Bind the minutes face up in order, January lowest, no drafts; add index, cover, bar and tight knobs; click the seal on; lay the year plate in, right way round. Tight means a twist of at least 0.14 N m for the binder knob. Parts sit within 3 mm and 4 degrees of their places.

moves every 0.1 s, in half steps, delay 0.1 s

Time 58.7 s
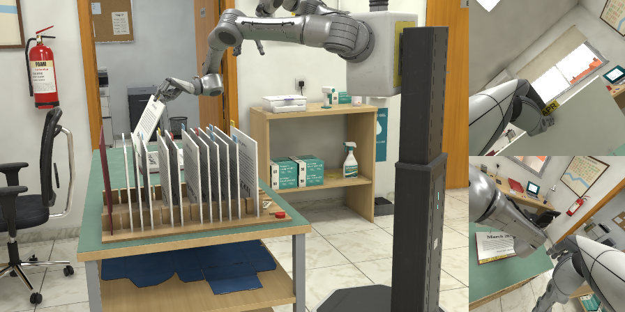C513 R513508765500600500419500558104t509490633i525612635m507613635r489613631e584466821 L423553756426564477561577519000t518455633i518440635m507451568r489454560e499484708

L567542519497500512500t502471485e527540552
L563542518495500514500t502471485e536542558
L555542518495500514500t503470485
L549546521495498514500t503470485
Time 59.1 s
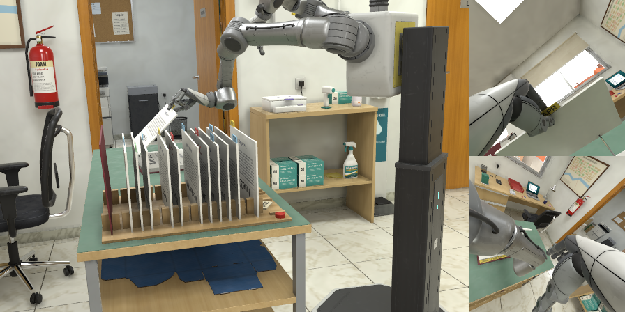C513 R513508765500600500419500558104t509490633i525612635m507613635r489613631e584466821 L436563760420556477553583516000t518456633i518441635m507451568r489454560e505491718

L543550522495498514500t503469485
L541556518495500514500t503469484e546574546
L536558515495500514500t503468484i506531483e551580542
L527558514497500512500t503468484
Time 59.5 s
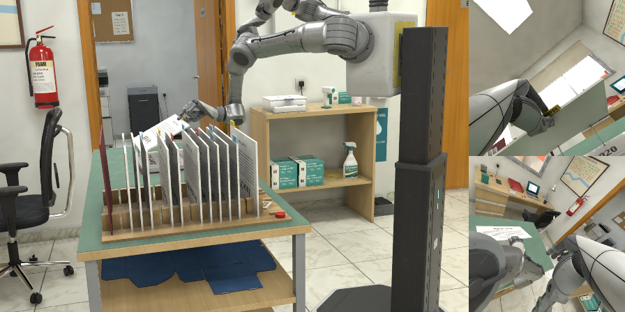C513 R513508765500600500419500558104t509490633i525612635m507613635r489613631e584466821 L443574764415546474544589514000t517457634i518442634m507451568r489454560e512505727

L519560508498500511500t503467483i506530483
L512546503498500506500t503467483
L506520499t503467483
L504502498500502500500t503466483
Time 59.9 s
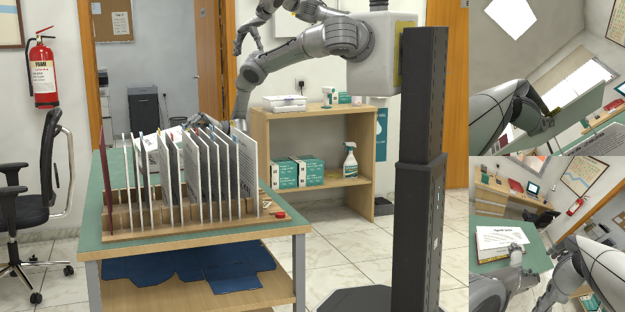C513 R513508765500600500419500558104t509490633i525612635m507613635r489613631e584466821 L446586765413540473538592512000t517457634i518443634m507451568r489454560e521521731

Lt504466482
Lt504466482
L504500498t502482493i503516493
L506506499t500499500i500501500
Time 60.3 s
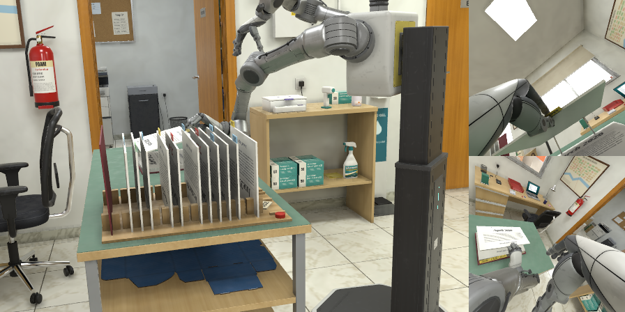C513 R513508765500600500419500558104t509490633i525612635m507613635r489613631e584466821 L446586765412540473538592512000t517458634i518443634m507451568r489454560e521522731

L506518499501500496500t500501500i500499500
L499532497502500489500i499499500
L498530496505500486500t500499499i499499500
L506518499506500485500t500499499i499499500
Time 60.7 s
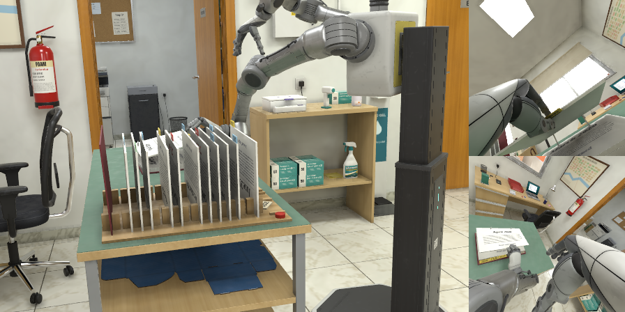C513 R513508765500600500419500558104t509490633i525612635m507613635r489613631e584466821 L446592765415545473543589513000t517461635i518441634m507451568r489454560e522525731

L506508499504500483500t500501499i499496500
L498506496504502483500i500497500
L493522496506500485500i500498500
L497552498506500485500i500501500
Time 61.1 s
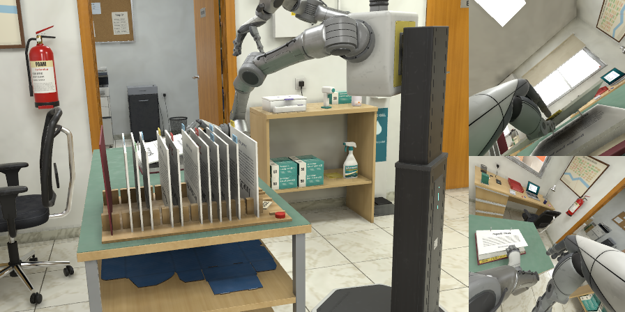C513 R513508765500600500419500558104t509490633i525612635m507613635r489613631e584466821 L446595765420555476553583516003t516464634i518438634m507451568r489454560e519522729

L513554502506500485500
L540528508505500486500t500498499
L558498508505500486500t499500500i500497501m499501513r500503511
L562476501505498486500t501493499i501504499m499502511r500503510
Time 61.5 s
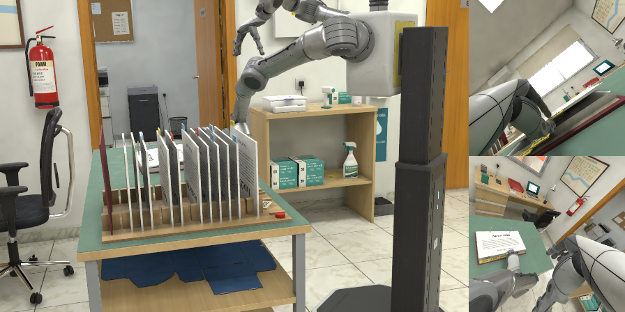C513 R513508765500600500419500558104t509490633i525612635m507613635r489613631e584466821 L451605767427564477561576519002t516464634i517439634m507452568r489454560e521527729

L546460475507496483500t501485496i502512496m500501506r500501505
L517448436511490481500t502481493i503518492m500500497r500500497
L493442411511486481500t499504502i498494502m500500502r500500502
L484442402509486480500t499506502m500500502
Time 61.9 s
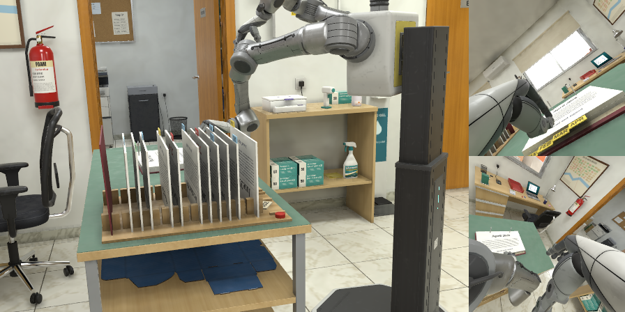C513 R514508765500600500419500558104t509490633i525612635m507613635r489613631e583466821 L459596759436574479569567527000t518456632i519445633m507453576r489456567e511511724

L484440402510486478500
L486438403510486478500m500499502
L486440403511486481500i500499500e454432396
L486440403511486481500
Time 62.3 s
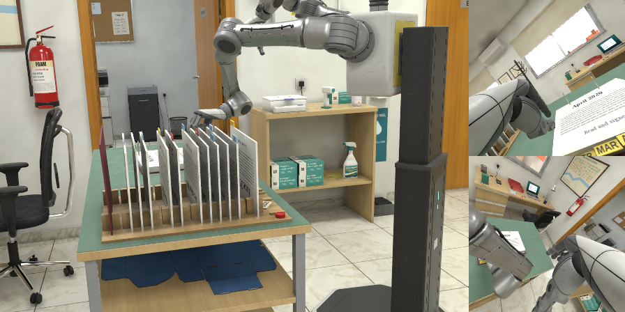C513 R513508765500600500419500558104t509490633i525612635m507613635r489613631e584466821 L456584738450585481576553538000t517462634i517437635m507453579r489457571e498492706

L485440405509486480500
L485440405509486480500
L484440402509486480500
L484440402510486478500
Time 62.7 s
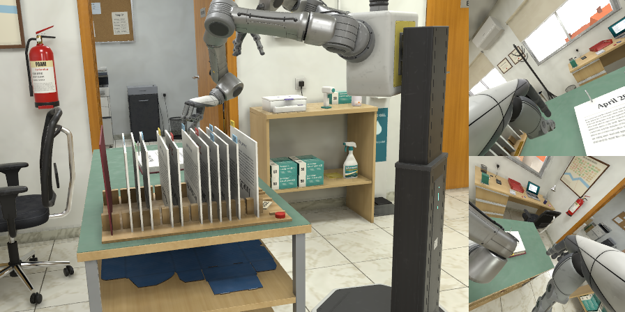C513 R513508765500600500419500558104t509490633i525612635m507613635r489613631e584466821 L453572718465592484578538549001t517462634i517437635m507452580r489457571e492477681

L486442403511486481500
L487442404511486481500
L489444403509488480500
L489448403508492481500
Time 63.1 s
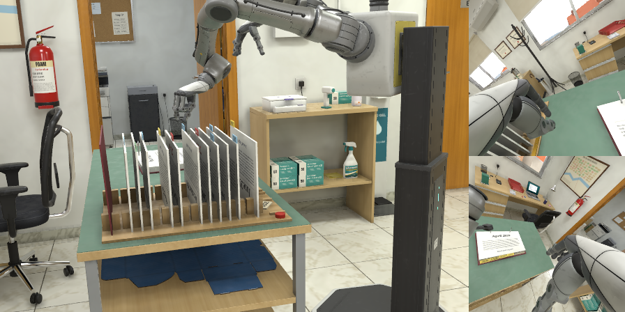C513 R513508765500600500419500558104t509490633i525612635m507613635r489613631e584466821 L450561697480597489577522559001t517462634i517437635m507452580r489457571e494466654

L490454401508494484500
L489458398507498486500
L490462397506502487500
L494468395506504487500
